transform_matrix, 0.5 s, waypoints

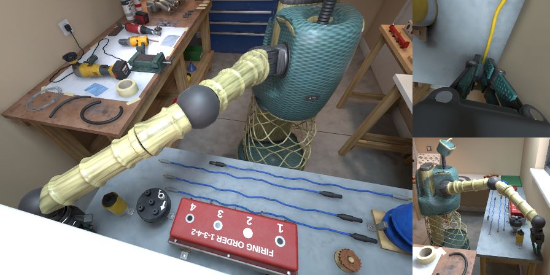R 727 -913 846, 12 -3 -99, 96 -25 12, 12. Base. Camera 868 -440 1536, -61 -6 -79, 1 100 -8
matrix: 0.254 0.960 0.119 0.727 0.967 -0.252 -0.028 -0.913 0.003 0.122 -0.993 0.846; gripper: 0.012
base: 0.000 0.000 0.000

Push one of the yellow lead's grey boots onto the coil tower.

matrix: 0.152 0.960 0.236 0.669 0.974 -0.186 0.127 -0.877 0.165 0.211 -0.963 1.013; gripper: 0.000
